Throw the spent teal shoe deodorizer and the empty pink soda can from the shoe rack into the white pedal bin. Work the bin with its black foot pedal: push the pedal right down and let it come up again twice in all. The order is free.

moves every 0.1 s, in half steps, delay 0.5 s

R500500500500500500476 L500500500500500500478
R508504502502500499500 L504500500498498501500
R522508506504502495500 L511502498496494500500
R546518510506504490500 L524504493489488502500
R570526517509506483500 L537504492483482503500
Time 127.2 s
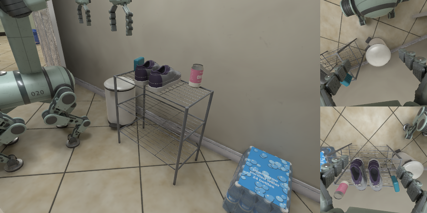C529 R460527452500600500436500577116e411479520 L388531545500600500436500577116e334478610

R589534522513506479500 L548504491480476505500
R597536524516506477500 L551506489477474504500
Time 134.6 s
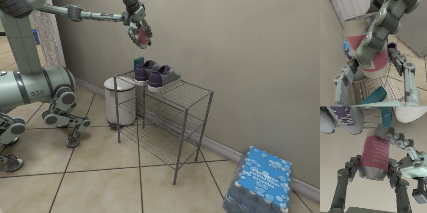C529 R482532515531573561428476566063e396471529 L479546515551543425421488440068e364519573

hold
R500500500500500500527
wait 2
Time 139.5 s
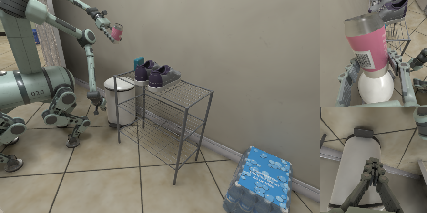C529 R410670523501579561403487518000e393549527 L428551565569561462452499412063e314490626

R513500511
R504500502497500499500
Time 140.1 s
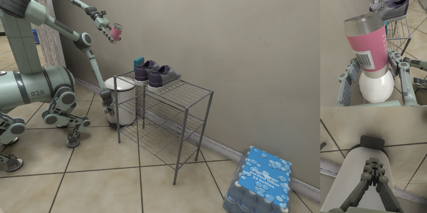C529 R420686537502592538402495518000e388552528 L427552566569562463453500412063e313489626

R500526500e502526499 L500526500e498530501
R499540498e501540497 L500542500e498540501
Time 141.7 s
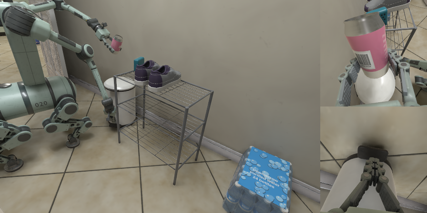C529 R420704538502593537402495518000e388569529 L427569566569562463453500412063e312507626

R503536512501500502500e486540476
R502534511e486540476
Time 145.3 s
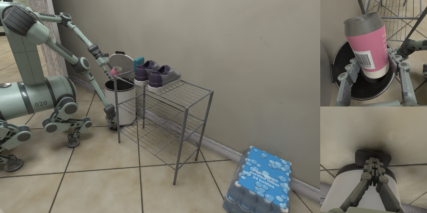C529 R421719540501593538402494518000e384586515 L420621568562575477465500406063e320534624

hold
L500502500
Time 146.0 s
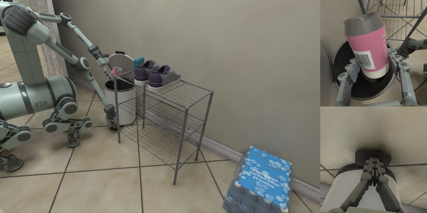C529 R421719540501593538402494518000e384586515 L420621568562575477465500406063e320535624

hold
hold
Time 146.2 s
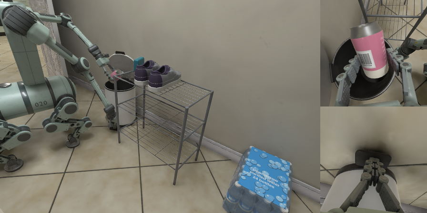C529 R421719540501593538402494518000e384586515 L420621568562575477465500406072e320535624

L509490495
L518478487
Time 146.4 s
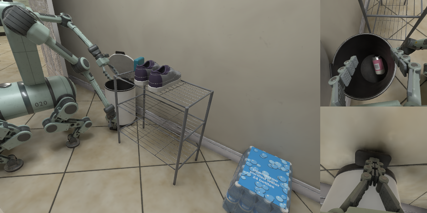C529 R421719540501593538402494518000e384586515 L420621568562575477465500406086e320535624

L533460474499500498500
L545444462499500498530
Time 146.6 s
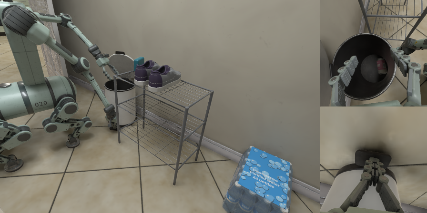C529 R421719540501593538402494518000e384586515 L420621568562575477465500406086e320535624

L554432457501500497500e549462473
L559426454e550454471
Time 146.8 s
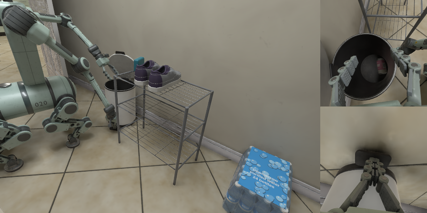C529 R421719540501593538402494518000e384586515 L420621568562575477465500406086e320535624

L559426454499502498500e549456465
L558428452498502497500e546458464
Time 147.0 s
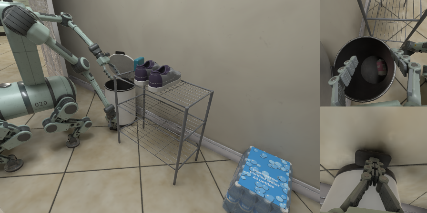C529 R421719540501593538402494518000e384586515 L423618566562575477465500406086e322533623

R498500501 L558426452
R498492501 L559426454498500497500
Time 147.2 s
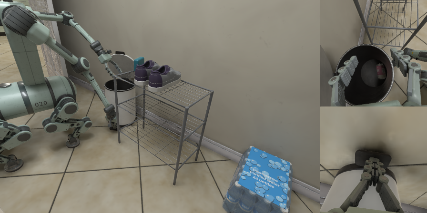C529 R421719540501593538402494518000e384586515 L428611561562575477465500406086e326531621

R498484501 L559424454
R500478500 L556428453500500496500
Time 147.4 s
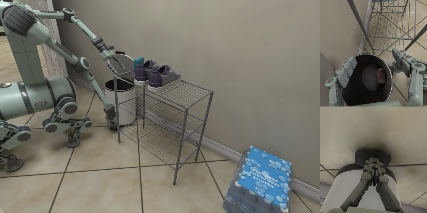C529 R421719540501593538402494518000e384586515 L435603556563574477465500406098e332526618

R500476500 L555430456
R501476502 L549438462e531478459
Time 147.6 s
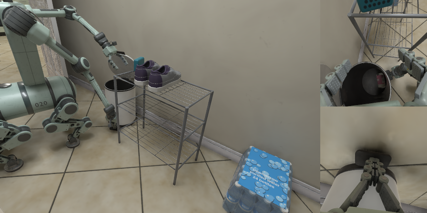C529 R421719540502593538402494518000e384586516 L441594551564573476464500407116e337521614

R500478500 L537454472499502498500e523482468
R498478501 L522472482
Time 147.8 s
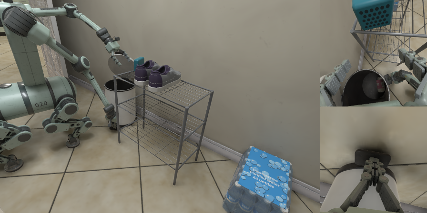C529 R421718540502593538402495518000e383585517 L447588547564573475464500407116e342517609

R497482499 L509488492
R501484502 L503496498
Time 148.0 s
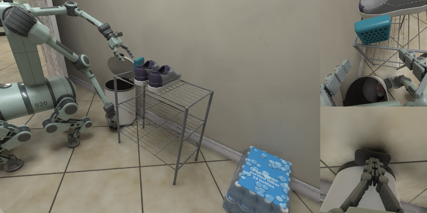C529 R421715540502593538402495518000e383583520 L454578540565572475464500407116e346514604

R500492500
L500502500499500498500
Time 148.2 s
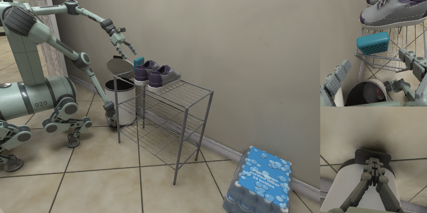C529 R421713540502593538402495518000e383580522 L460571536565572475464500407116e350512599

hold
hold
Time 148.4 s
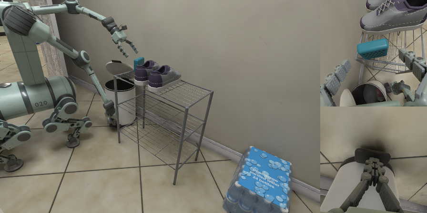C529 R421710540502593538402495518000e382578524 L461569535565571474464500407116e351510597

hold
R500500500
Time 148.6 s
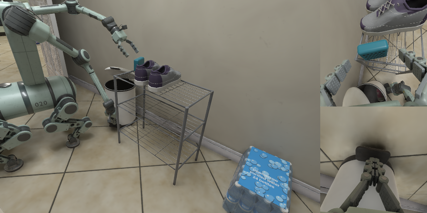C529 R421709541502593538402495518000e382576526 L462569535565571475464500407116e352510597

L504504500
L510510497
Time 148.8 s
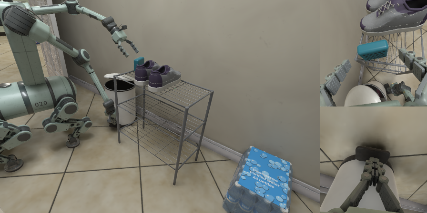C529 R421709541502593538402495518000e382576526 L462569535566571474464500407116e352510597

L517520493
L526528489
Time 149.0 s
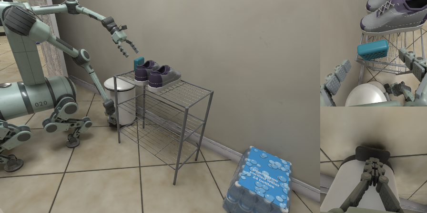C529 R421709540502593538402495518000e382576526 L462569535566571474464500407116e351511597

L531534486
L532534488
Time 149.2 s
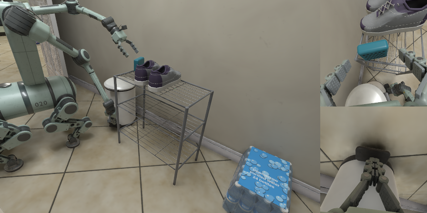C529 R421709540502593538402495518000e382576526 L462569535566571474464500407116e351511597

L529530490500500500471
L523522491
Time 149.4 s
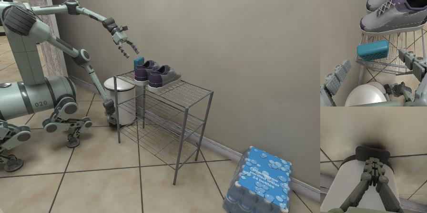C529 R421709540502593538402495518000e382576526 L463570534566571474464500407116e352511596

L513512495
L504504500
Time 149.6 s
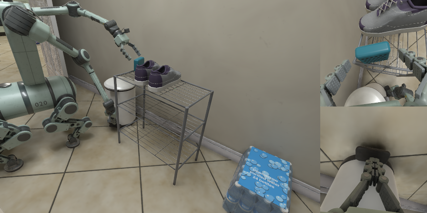C529 R421709540502593538402495518000e382576526 L465573533566571474464500407116e354514594

hold
hold
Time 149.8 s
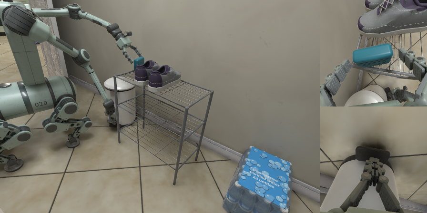C529 R421709540502593538402495518000e382576526 L469577532566571474463500407116e357518590

hold
hold
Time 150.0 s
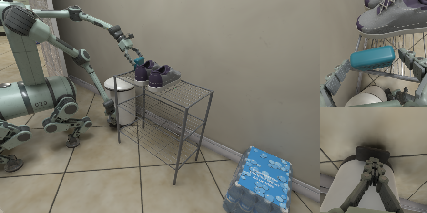C529 R421709540502593538402495518000e382576526 L472580531565571474463500407115e358520587

hold
L500500500500500500490
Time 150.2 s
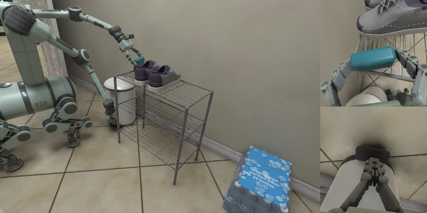C529 R421709540502593538402495518000e382576526 L472580531566571474463500407097e359521587

hold
hold
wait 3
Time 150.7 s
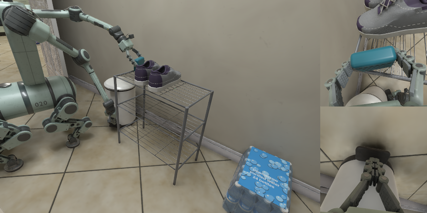C529 R421709540502593538402495518000e382576526 L472580531566571474463500407094e359521587

R500506500
R500514500
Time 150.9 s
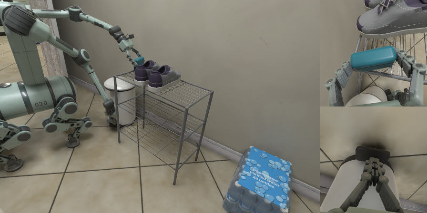C529 R421709540502593538402495518000e382576526 L472580531566571474463500407094e359521587

R500520500
R500522500
R500524500
R502530499 L502500499
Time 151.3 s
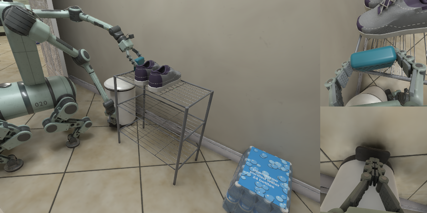C529 R421709540502593538402495518000e382576526 L472580531566571474463500407094e359521587

R500534500 L500490500
R500534500 L494476506500498500500
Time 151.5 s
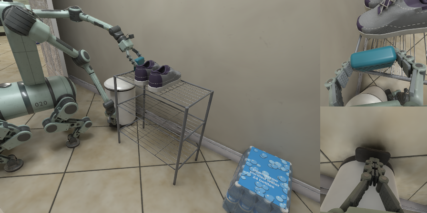C529 R421710540502593538402495518000e382577525 L472580531566571474463500407094e359521587

R500530500 L477464520500496500500
R500526500 L458466536498494501500
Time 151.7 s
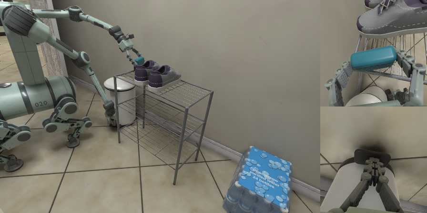C529 R421712540501593538402494518000e382579523 L472580531566571474463500407094e359521587

R500520500 L439486554497490502500
R500516500 L427512561496486505500
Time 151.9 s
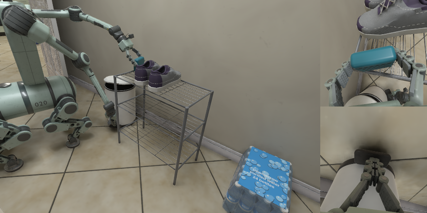C529 R421714540501593538402494517000e383581521 L472580531566571474463500407094e359521587

L427536561498484504500e449486560
R501512497 L434556557499484503500
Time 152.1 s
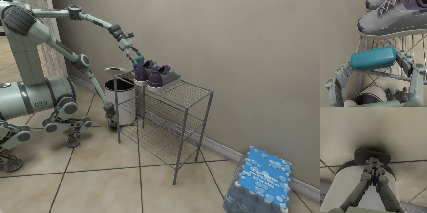C529 R421716541501593538402494517000e383583518 L472577531566571475464500407094e358519588

L438570552498482501500
L442578548498482501500
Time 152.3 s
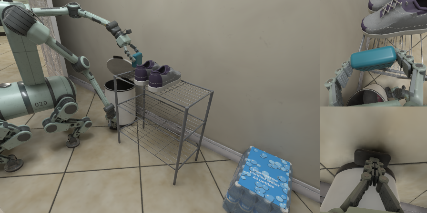C529 R421718541501593538402494517000e383585516 L467573535567570476466500406094e355515593

L446580546498482501500
L447580545498482501500e464558530
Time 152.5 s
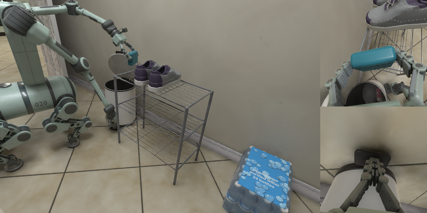C529 R421719541501593538402494517000e384586515 L459574541568570478471498404094e349512601

L449580544500482500500e466560525
L449580544500484500500e462566522
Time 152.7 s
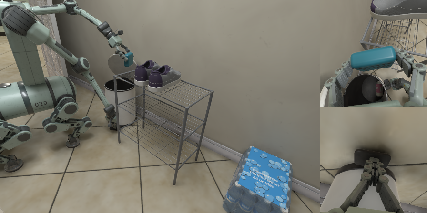C529 R421719541501593538402494518000e384586515 L452579548569571482477498403094e344512607

L452576540500484500500e459560521
L457568537500484500500
